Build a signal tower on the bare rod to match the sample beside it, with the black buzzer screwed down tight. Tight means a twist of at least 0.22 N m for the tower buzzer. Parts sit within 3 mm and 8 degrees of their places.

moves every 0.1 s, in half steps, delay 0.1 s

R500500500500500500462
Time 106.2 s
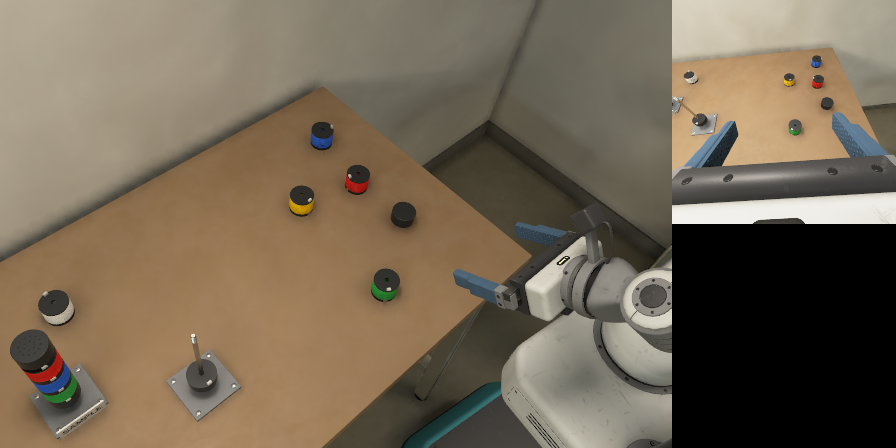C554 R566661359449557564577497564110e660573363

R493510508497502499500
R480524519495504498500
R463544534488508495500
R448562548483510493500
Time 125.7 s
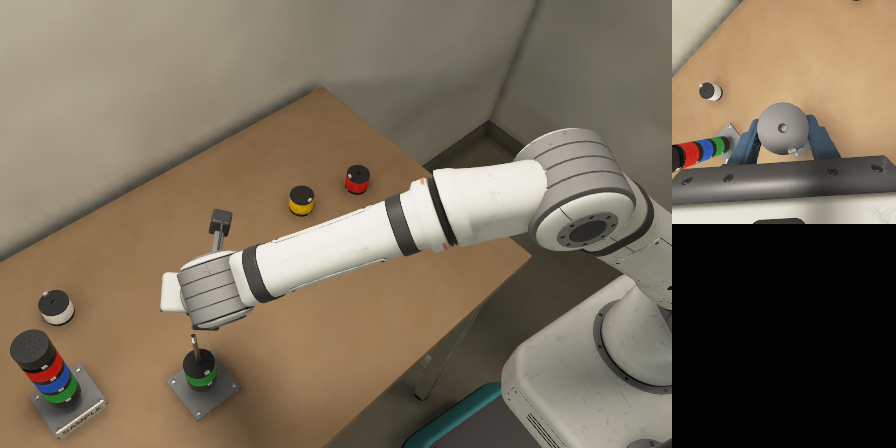C554 R469695349480587545595506530049e567611340

R489534465511468481500
R496532488
R499516498501496497500
hold
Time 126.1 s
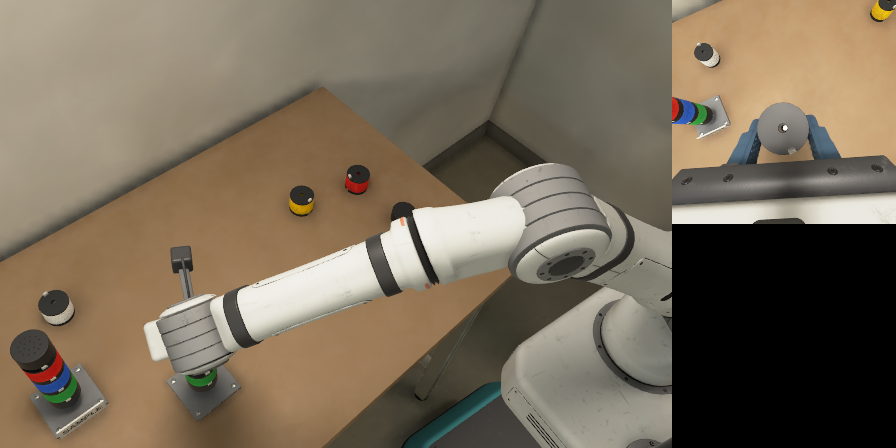C554 R468700347481587546592500538049e565616337

hold
hold
R500502500
R500506500501498502500
R500514500
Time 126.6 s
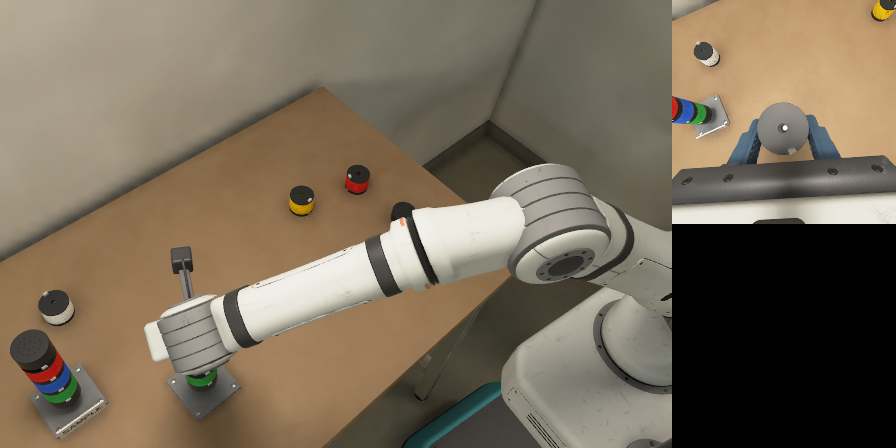C554 R468700347481587546592500539049e564616337

R500520500
R500532500
R500542500
R500556500
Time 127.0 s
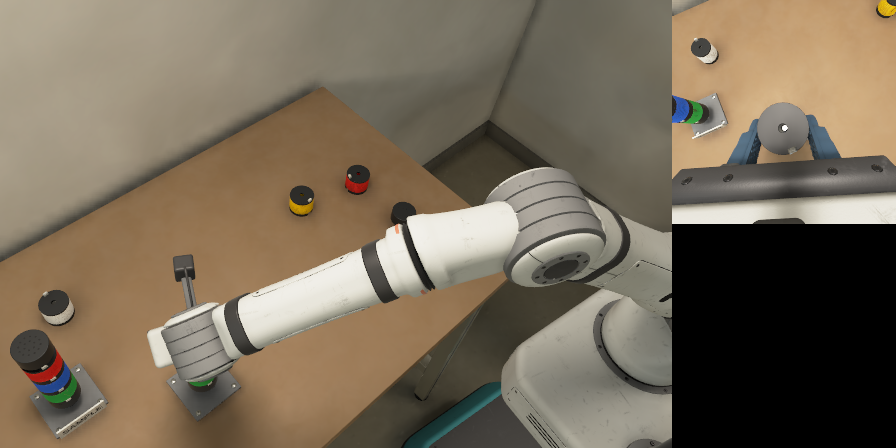C554 R468706347480586546592500539049e563618337

R500564500
R500570500
R500570500
R500558500
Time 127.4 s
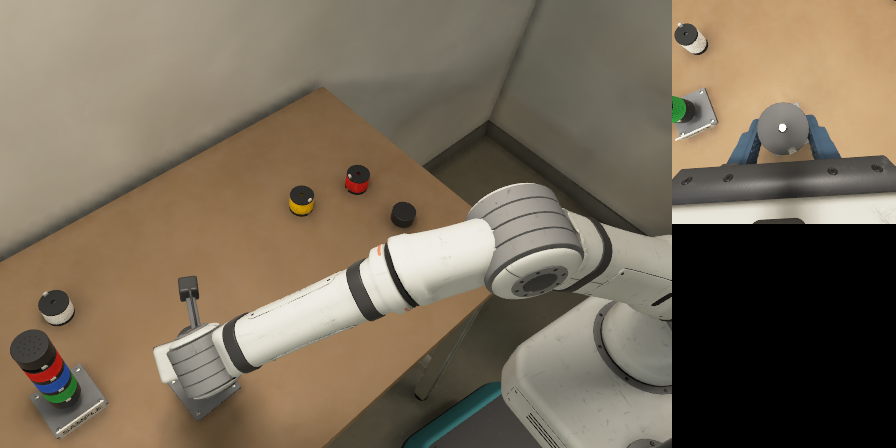C554 R468720347480586546592500539049e559624336

R500542500
R500526500
R500516500
R500506500
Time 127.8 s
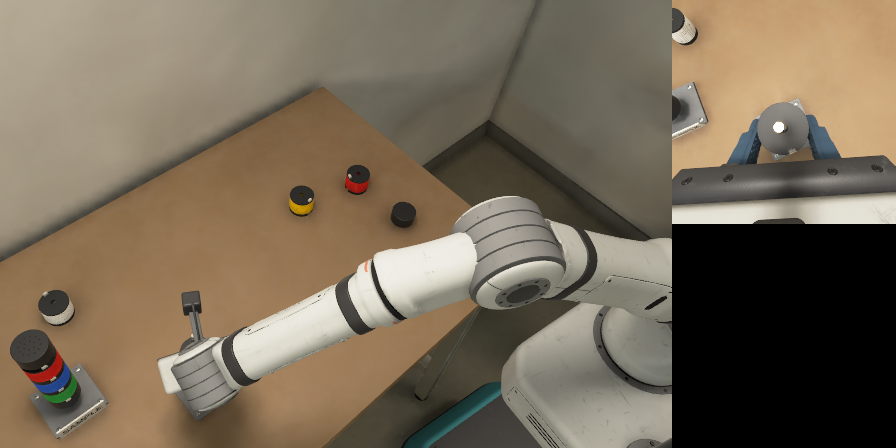C554 R468727347480586546592500539049e558627336

hold
hold
R500502500500500500510
hold
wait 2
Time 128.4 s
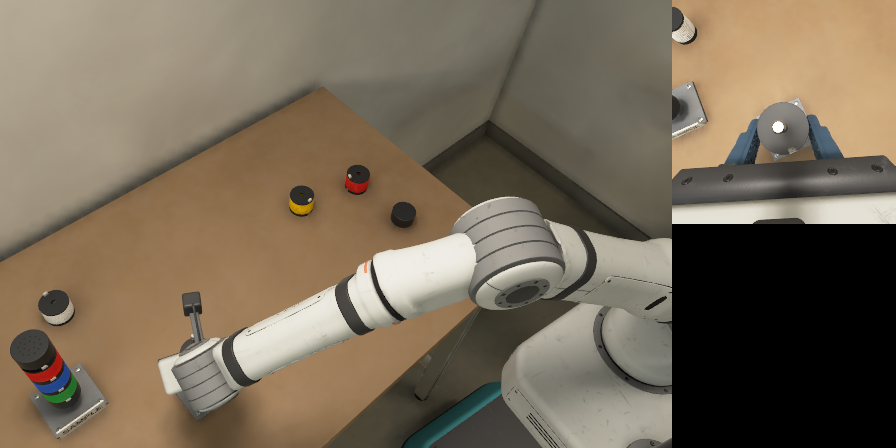C554 R468727347480587546592500539059e558627336

R501486497500500500514
R504464489
R509434482
R513410478
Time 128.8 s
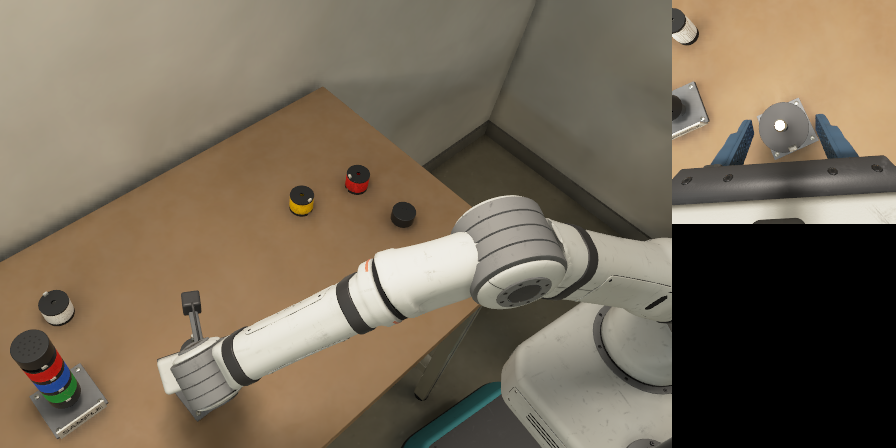C554 R469721345480586546592500539073e560624335

R522398487499502498500
R534398505497508499500
R547414539497514499500
R557440574497518499500
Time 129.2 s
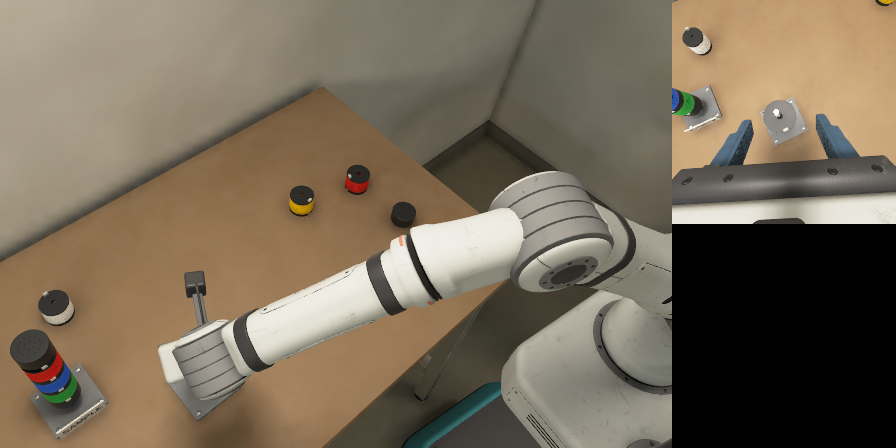C554 R473703345481587546593501536073e568611337

R564472597496520497500
R564496611495522498500
R564510615496522497500
R564514618496524497500
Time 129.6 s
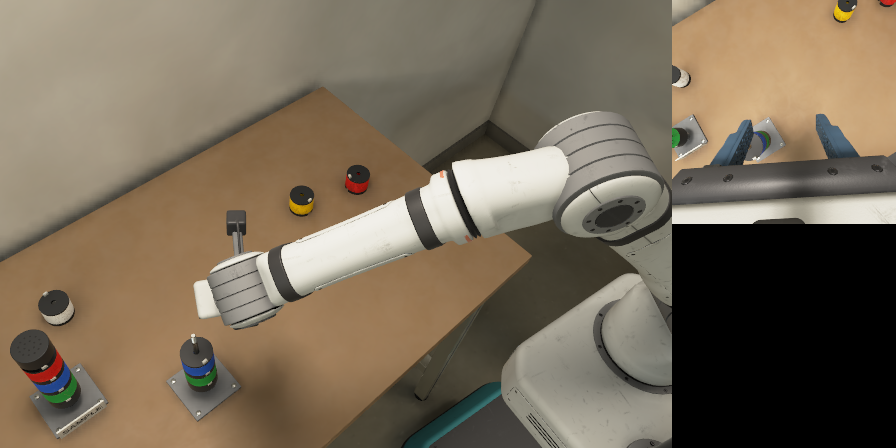C554 R486698365488589545597501523073e575601348

R564516618497524499500
R564520618497524499500
R564524615499522498500
R562526614499524498500
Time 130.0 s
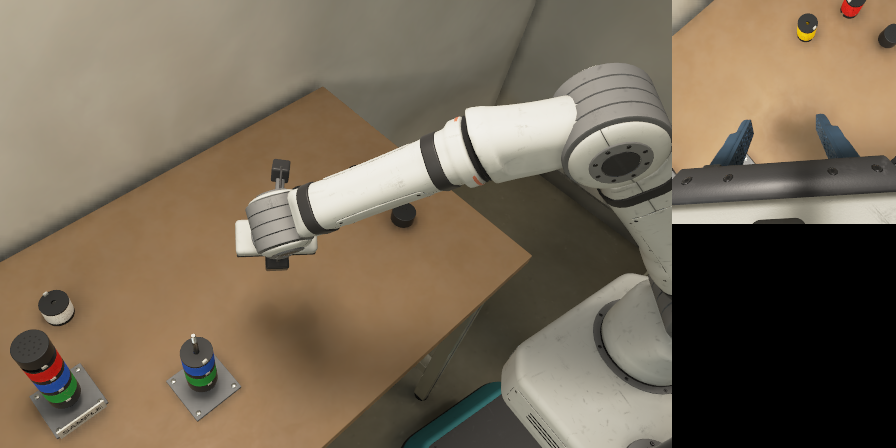C554 R498702389497590544600500507073e579598359

R562528614499524498500
R562530614500524500500
R563534612502524499500
R563536612502524499500
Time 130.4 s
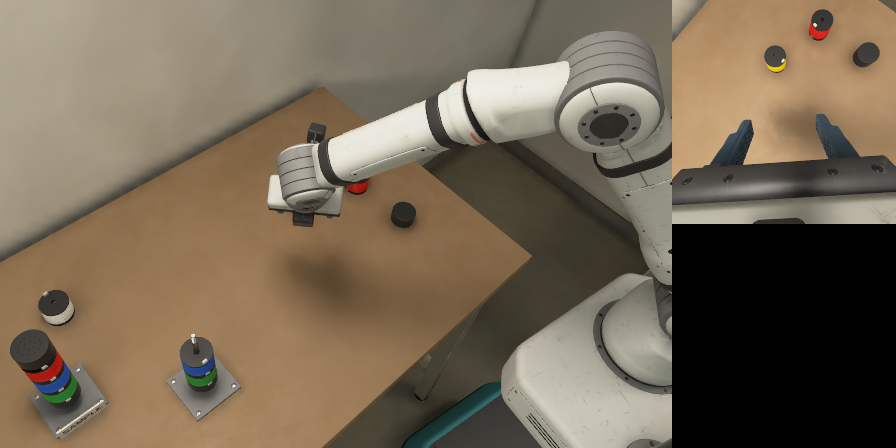C554 R510708412504590544599500490073e580598371

R561538613502524499500
R561540613502524499500
R560542611504524498500
R559542609504524500500
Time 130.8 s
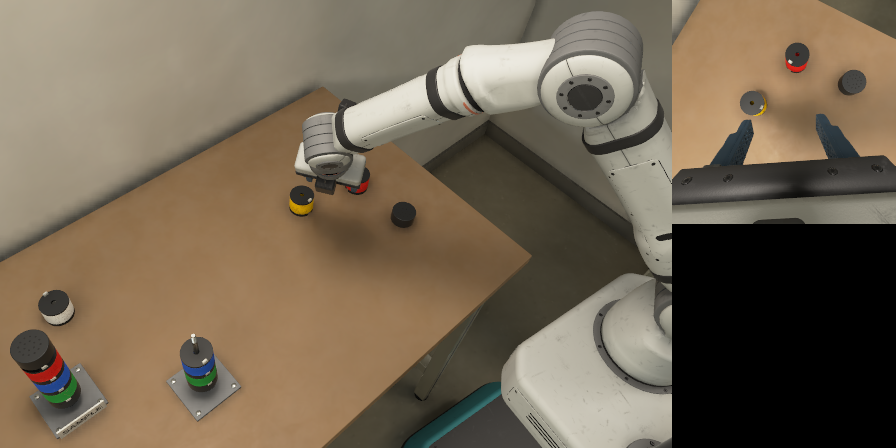C554 R522716435513589543596499473073e580603384

R557546605504524500500
R555552600504522500500
R541558578502516499500
R524558544502508499500
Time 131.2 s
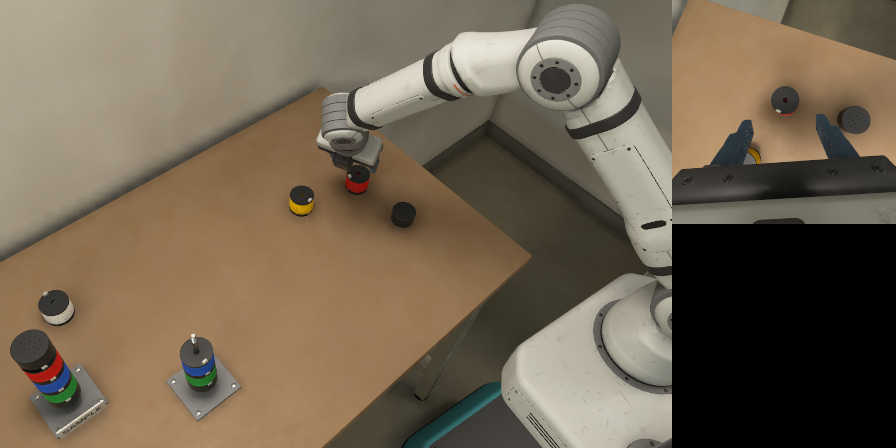C554 R533726457520588542591500458073e579611397

R508544516
R501526502
R500510500
hold
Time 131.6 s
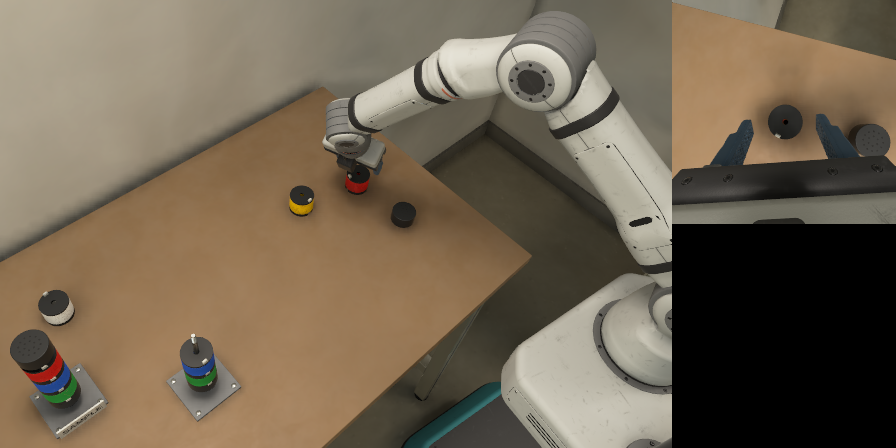C554 R535734460521588542590500456073e577615399

hold
hold
R501518502500502500494
R502538504
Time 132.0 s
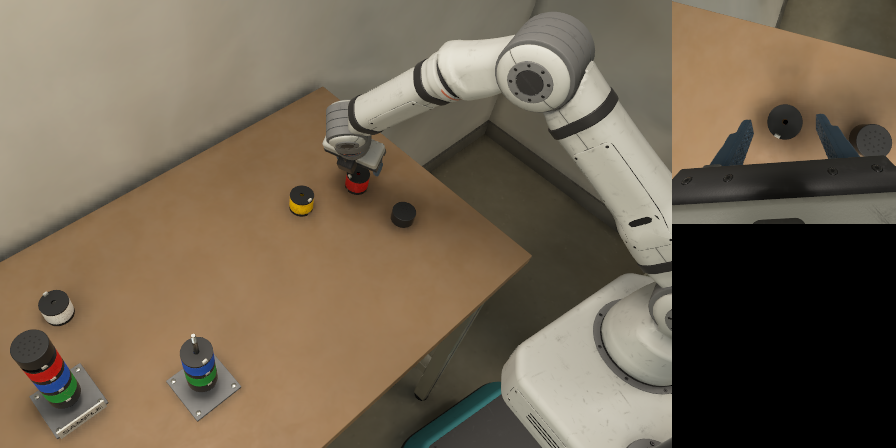C554 R535735460521588542590500456073e577616400

R504558507
R504562507
R504554507
R502538504
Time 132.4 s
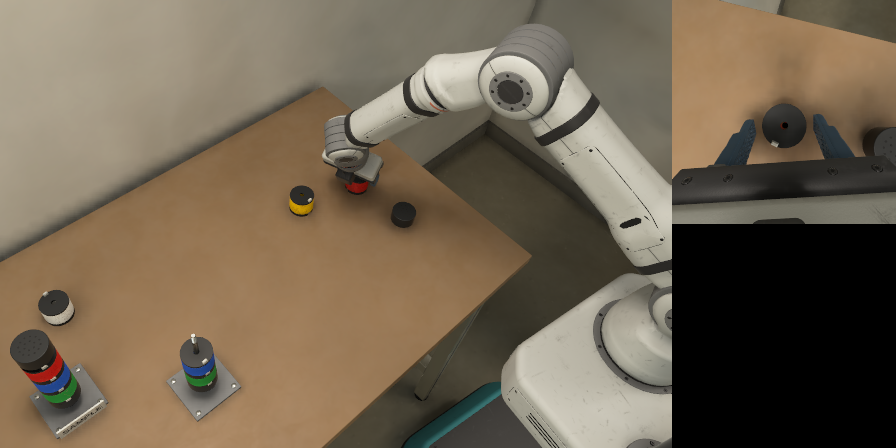C554 R536747462521588542590500455067e573623403

R501522502
R500510500
hold
hold
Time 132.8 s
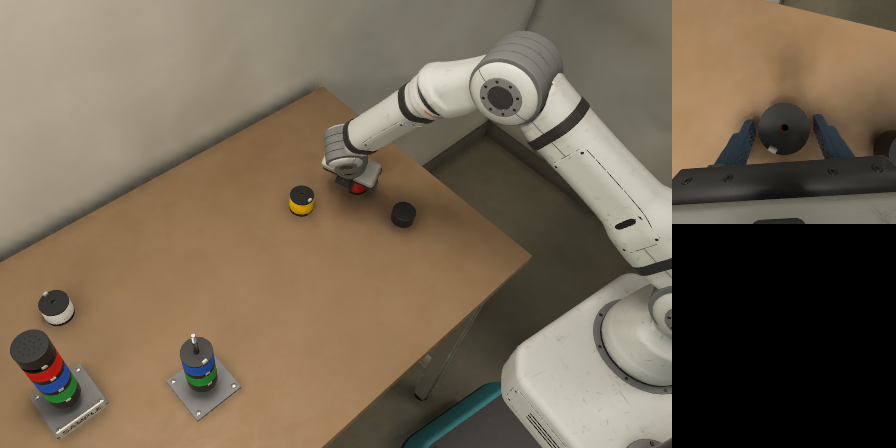C554 R536750462521588542590500456067e572626404

hold
R500498500500500500460
R500500500500500500460
R500500500500500500460
R502500499
R502498499500500500460
R500498500501500502460
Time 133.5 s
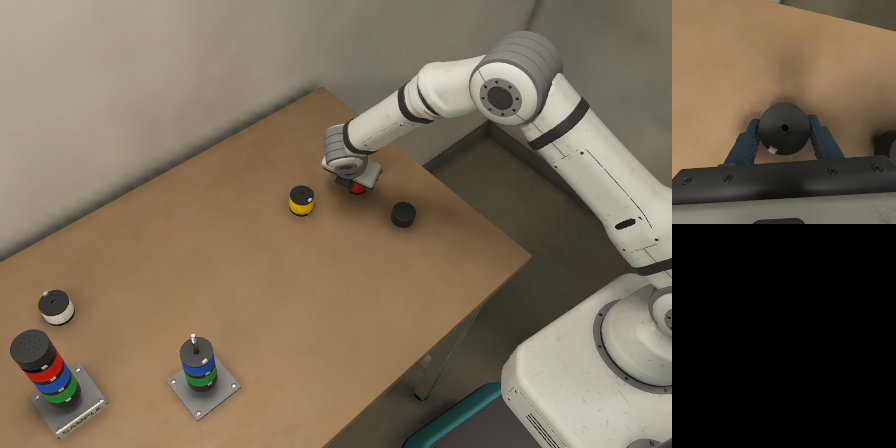C554 R536750462521588542590500456050e572625404

R500500500501500502490
R500500500500500500490
R502486499499500498490
R499462498500498500500
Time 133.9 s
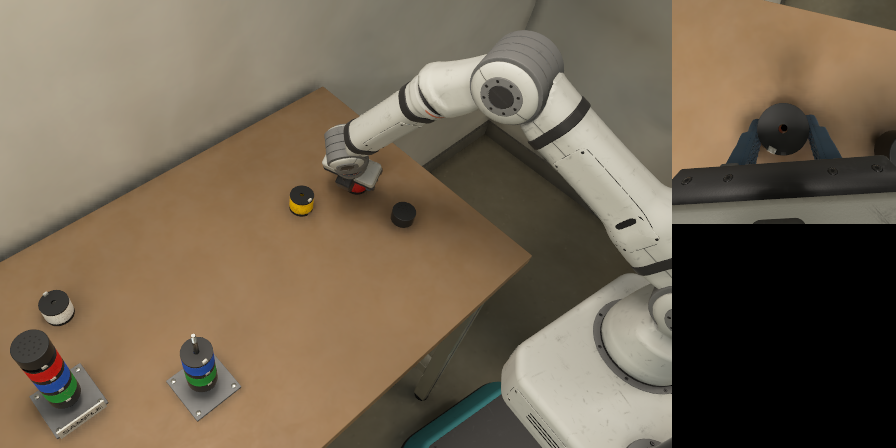C554 R536750462521588542590500456049e573625404

R492434484498492501500
R479414462494484501500
R461412437490472503500
R446424415488462504500
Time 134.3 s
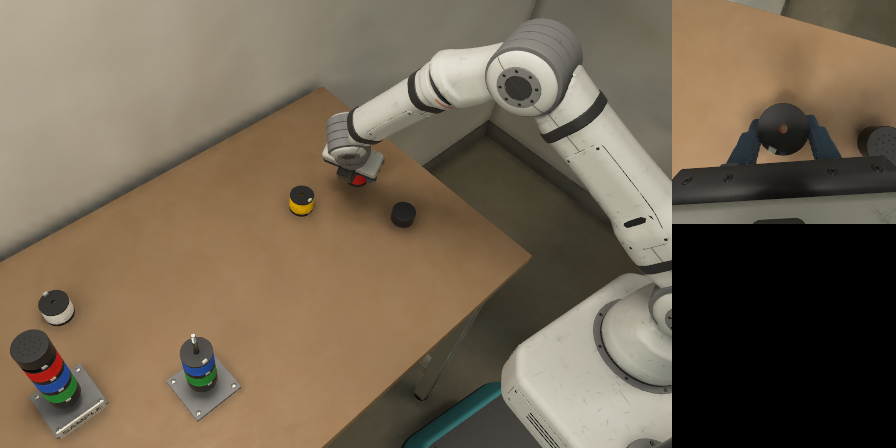C554 R533736457517589542593499463049e577613397

R437436402488456504500
R436440398488454504500
R436440398489452505500
R437438397492452506500
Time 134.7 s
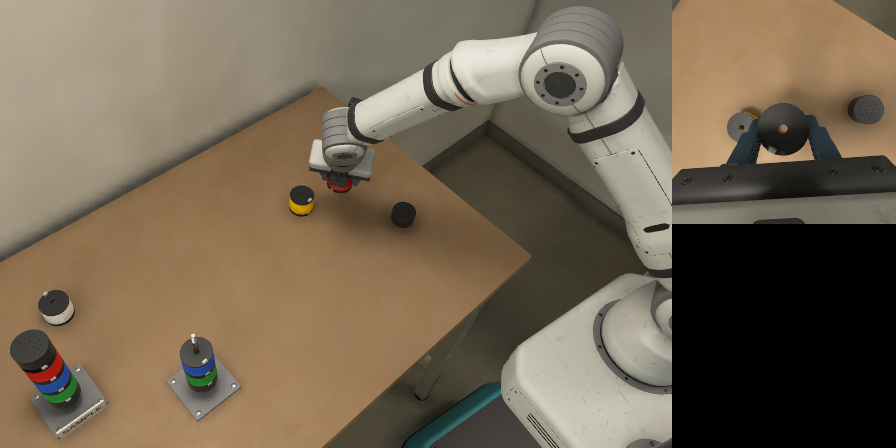C554 R521723438503593538600500493049e581602384

R435438396494452505500
R435438396495452507500
R435440396497452508500
R436438398500452509500
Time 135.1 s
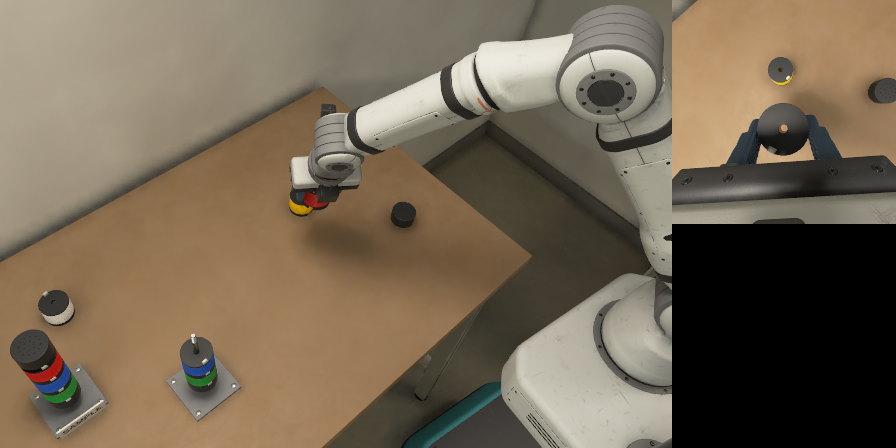C554 R509710417486594532596505526049e585595373

R436438398502452508500
R434436399503452510500
R436438398504452509500
R435440396507452510500
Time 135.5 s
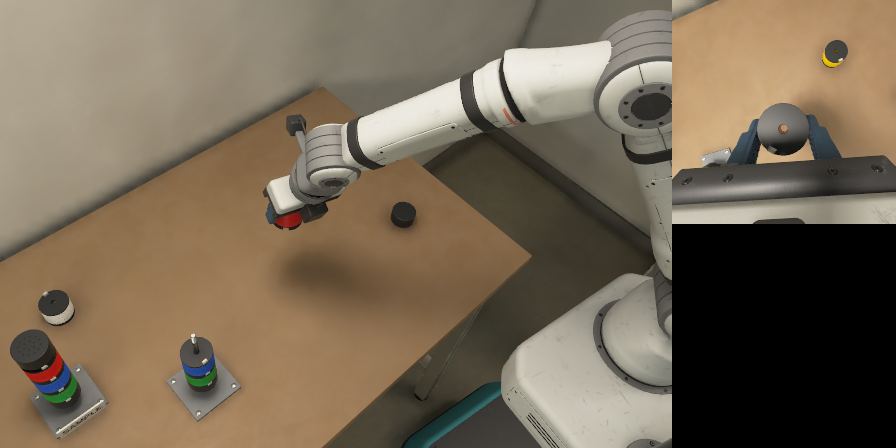C554 R496698396471592527582509557049e589590364

R433450393507454510500
R431462389508454507500
R432482386510452502500
R432502386511452499500
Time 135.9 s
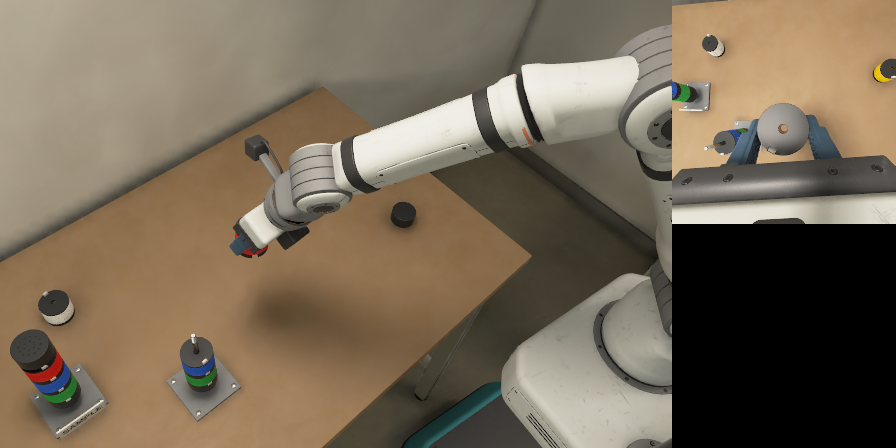C554 R483688373458588521559509581049e587591356

R435520387510456497500
R437530393510458497500
R450540413505466497500
R470548448504478498500
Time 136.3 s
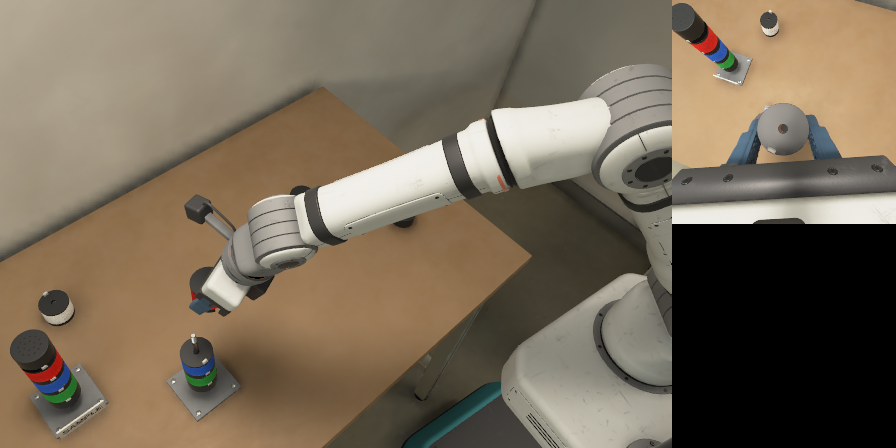C554 R469694349455588513529501596049e578598348

R487542479
R497524495
R502510499
R501502502
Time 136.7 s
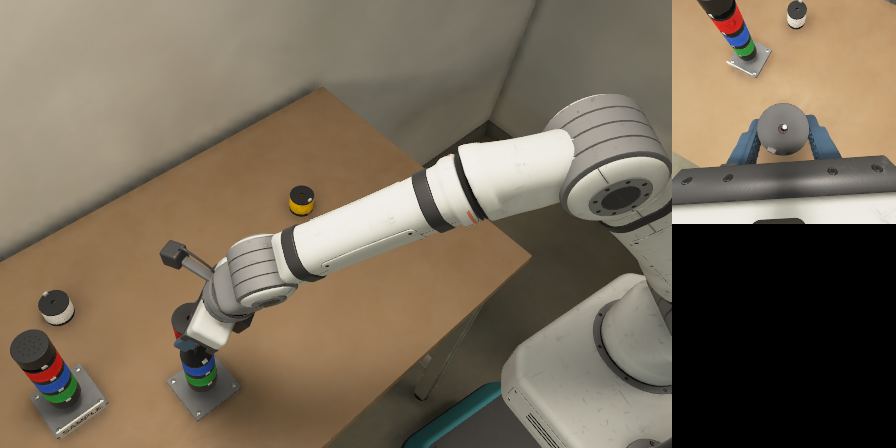C554 R467700346454588512525500597049e575601347

hold
hold
hold
R499502498
R497506499
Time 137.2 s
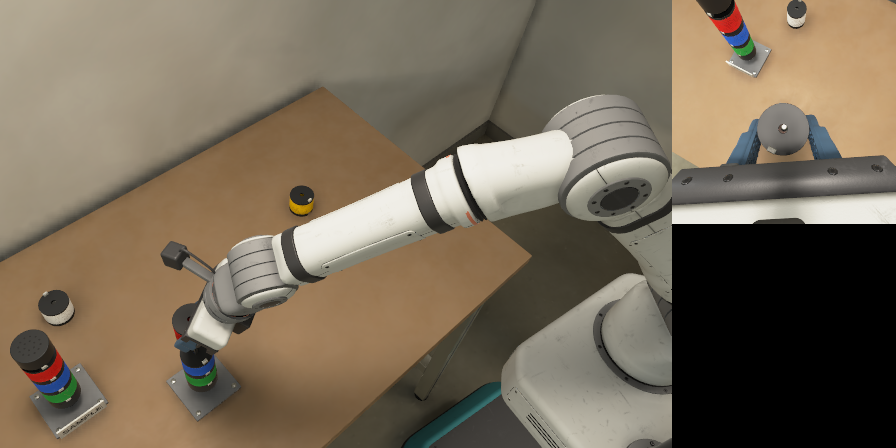C554 R467700346454588512525500597049e575601347

R497512499
R500518500
R502526499
R500534500
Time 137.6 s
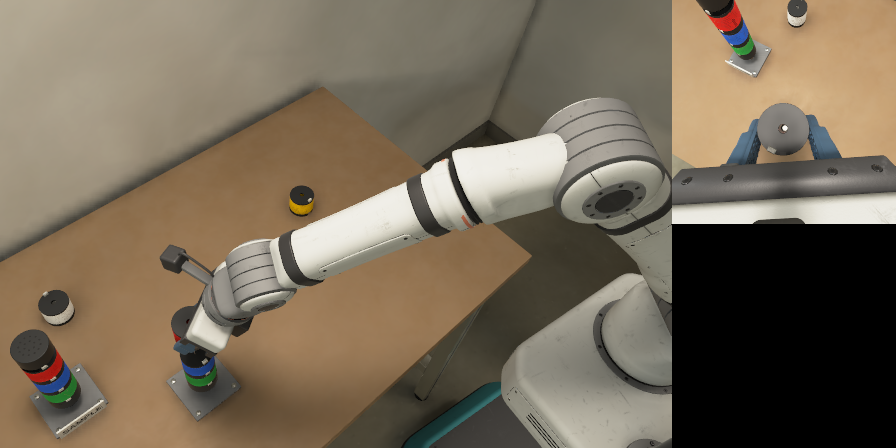C554 R467703346454588512526500597049e573603347

R500546500
R500554500
R502548499
R500532500
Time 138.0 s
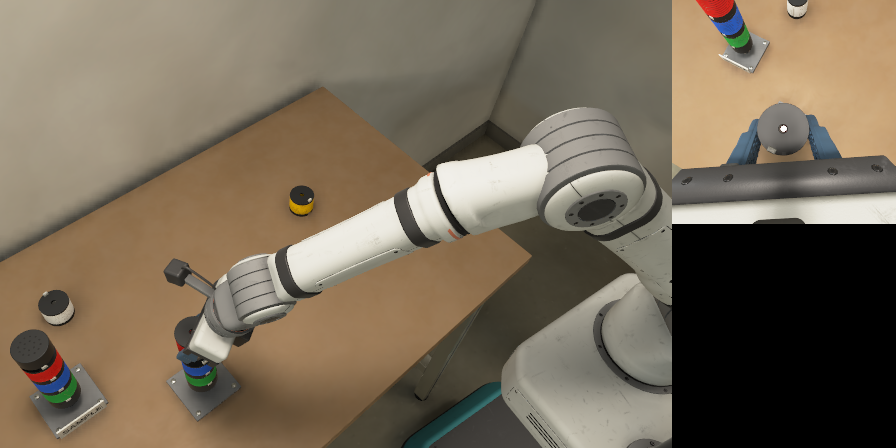C554 R467714346455588512526500597049e570607346

R500518500
R500514500
hold
hold
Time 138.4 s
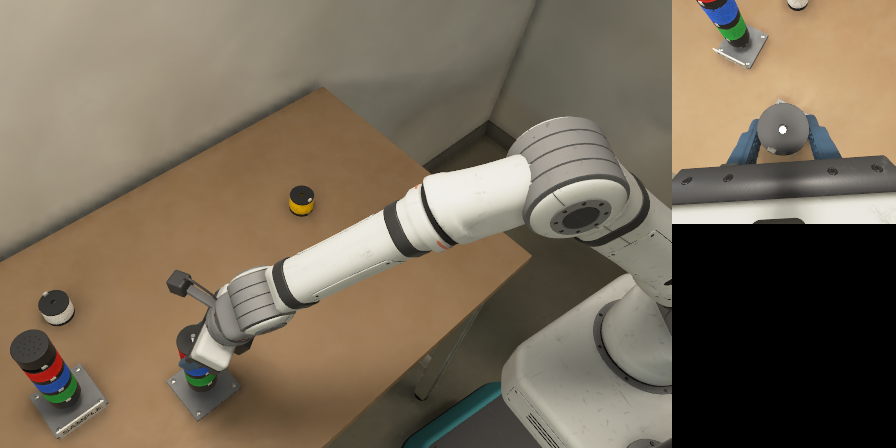C554 R467716346454588512526500597049e569608346

R500504500500500500510
hold
hold
hold
